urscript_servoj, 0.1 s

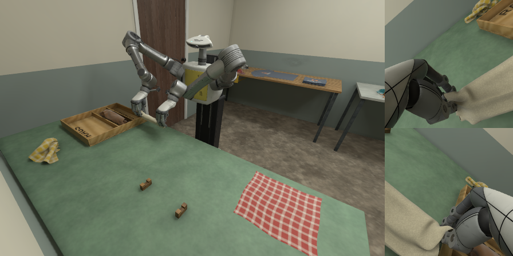R joints 120 54 -116 118 -117 52 -80, 576 -115 916, 7 0 -100, 100 4 7, 0, tips 17 41 134, 27 56 136, 5 56 136, -11 51 132. L joints 114 55 -121 136 44 -61 121, 574 93 917, 6 -1 -100, -100 2 -6, 0, tips 18 -47 133, 29 -60 136, 6 -55 135, -12 -52 132. Torso joints 604. Base. Camera 1195 771 1410, -70 -52 -50, -61 79 3
servoj([2.0965, 0.9379, -2.0331, 2.0608, -2.0412, 0.9052, -1.4032]) # right
rq_move(255) # right
set_thumb([0.017, 0.041, 0.134]) # right
set_index([0.027, 0.056, 0.136]) # right
set_middle([0.005, 0.056, 0.136]) # right
set_ring([-0.011, 0.051, 0.132]) # right
servoj([1.9943, 0.9522, -2.1050, 2.3671, 0.7625, -1.0611, 2.1098]) # left
rq_move(255) # left
set_thumb([0.018, -0.047, 0.133]) # left
set_index([0.029, -0.060, 0.136]) # left
set_middle([0.006, -0.055, 0.135]) # left
set_ring([-0.012, -0.052, 0.132]) # left
set_torso([0.604])
set_base([0.000, 0.000, 0.0000])

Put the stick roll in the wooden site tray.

servoj([2.0969, 0.9377, -2.0328, 2.0604, -2.0399, 0.9047, -1.4040]) # right
rq_move(254) # right
set_thumb([0.021, 0.072, 0.120]) # right
set_index([0.020, 0.036, 0.127]) # right
set_middle([0.006, 0.046, 0.130]) # right
servoj([1.9941, 0.9533, -2.1050, 2.3676, 0.7619, -1.0606, 2.1095]) # left
set_thumb([0.021, -0.072, 0.120]) # left
set_index([0.021, -0.042, 0.128]) # left
set_middle([0.006, -0.047, 0.131]) # left
set_ring([-0.012, -0.051, 0.132]) # left
set_base([0.000, -0.006, 0.0000])
